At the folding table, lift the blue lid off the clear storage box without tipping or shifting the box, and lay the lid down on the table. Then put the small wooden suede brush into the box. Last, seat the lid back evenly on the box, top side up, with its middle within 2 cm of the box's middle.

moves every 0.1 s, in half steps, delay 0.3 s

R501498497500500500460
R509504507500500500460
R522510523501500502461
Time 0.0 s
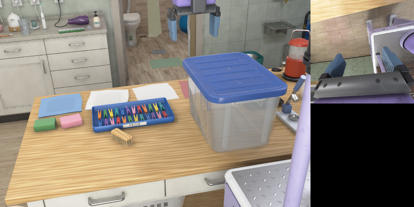C528 R522559452501600500598499519094e619484426

R537518543
R551526562500500504500
R559532571
R562532574500500504500
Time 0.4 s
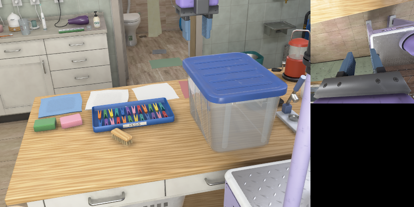C528 R527562459500600500598500519040e622484426

R565534575500500504500
R565534577500500504500
R564534578
R563532576501500504500
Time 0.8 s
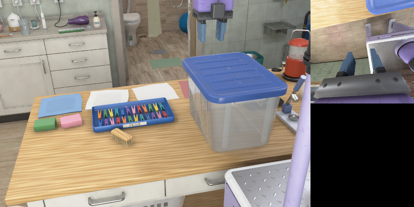C528 R539568473496600499598504519040e627483426

R562532574500500504500
R562534574
R563534576501502504500
R563532576501500504500
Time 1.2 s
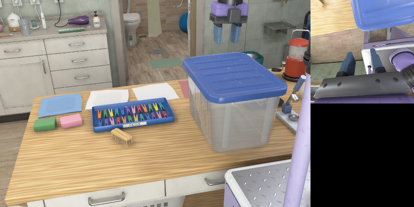C528 R553576490493600498598507519040e627483428

R565534575500500504500
R563534576
R563532576501500504500
R561532577501500504500
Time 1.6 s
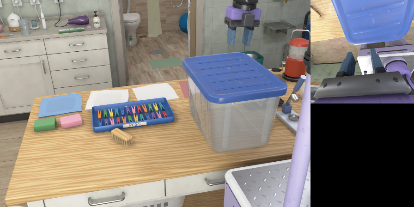C528 R568585510490599498598510519040e624484434

R563534576500500504500
R563534576
R565532575501500504500
R564534574500500504500e471522563
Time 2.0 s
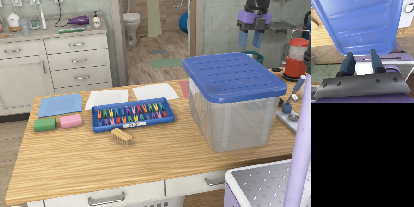C528 R581593527487599497597514519040e618486444

R559538571e474526569
R552544565501500502500e481528572
R543548548501502502500e488526561
R523548525
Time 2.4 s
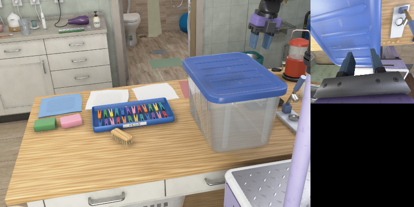C528 R593600541484599496597516519040e612491458

R507534508
hold
R499500496
hold
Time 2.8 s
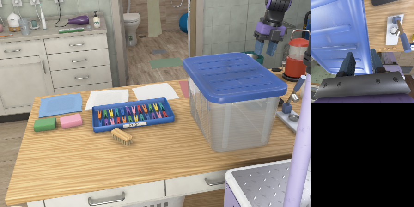C528 R599610549483599496597517518040e610495468

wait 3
R499496496
hold
hold
R501500497
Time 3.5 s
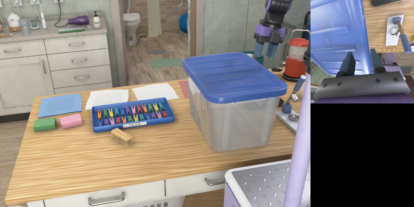C528 R599610548483599497597517518040e610495468

R502516495
R501534493501498502500
R503550492
R503558492500498500500
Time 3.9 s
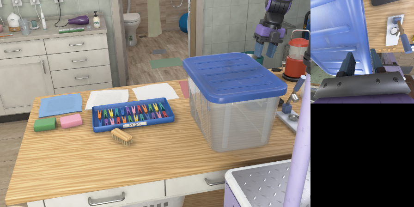C528 R599611548483599497597517518040e610496469

R502548495
R500532496
R501514497
hold
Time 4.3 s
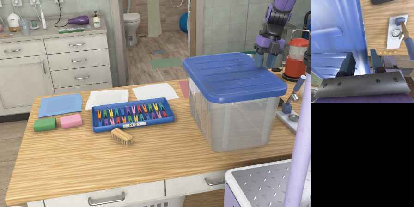C528 R599622547483598496596518520040e608499475

hold
R501506497501500497460
R501500497
R501498497
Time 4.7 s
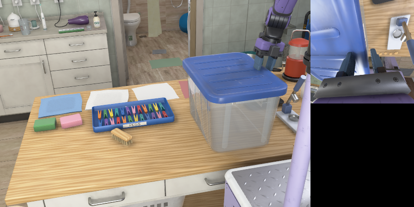C528 R599623547482598496596519520041e609499476

hold
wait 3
R501494497502500495500
R501486497503500492500
R499480498503500492500
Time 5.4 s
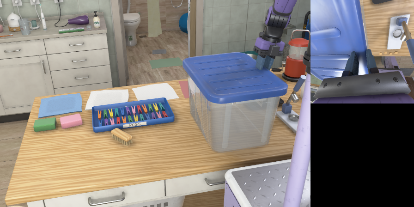C528 R599622547482598496596518519022e609499475

R497478497503498492500
R497480497502498495500
R497480497502498495500
R495482498502500495500
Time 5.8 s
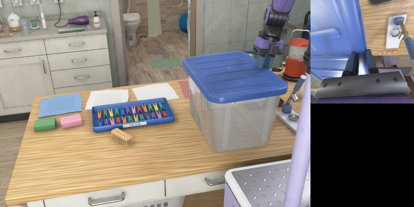C528 R599620547487599497597513519022e607498473

R494482496503500497500
R497478497
R497474497500500504500
R497472499497498510500
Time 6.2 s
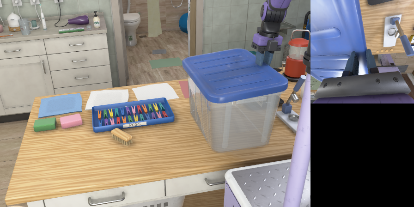C528 R598617547492600498598508519022e606497470

R502470499496498512500
R501472497499500513500
R501474497498502512500
R501484497499502509500
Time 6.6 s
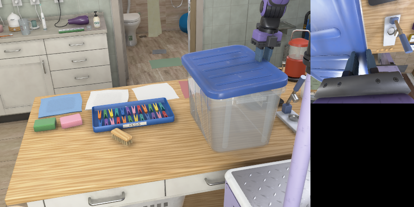C528 R597612547489599498597511520022e608495467

R501492497500500504500
hold
R499498498499500503500
R499498498
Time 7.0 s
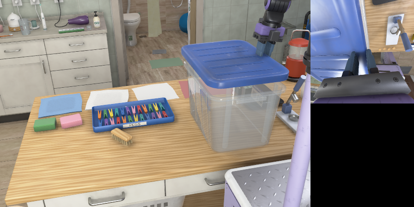C528 R598608547483599497597517519022e611494466

R497496497
R480496493499498503500
R458496487499494503500
R432496480501492502500e474502489
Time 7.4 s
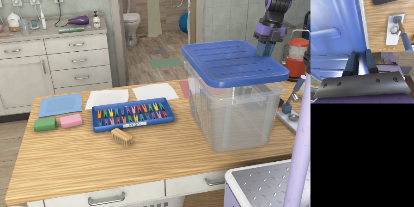C528 R598608547483599497597517519022e611494466

R412496475501490502500
R396496473499488503500
R392494472500486504500
R389494471500486504500
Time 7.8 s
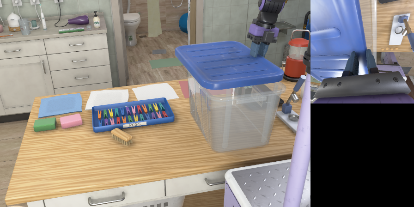C528 R587608544484599496596517524022e606495464

R389494469499486503500
R391496470499486503500
R391496470500486504500
R389494469500486504500
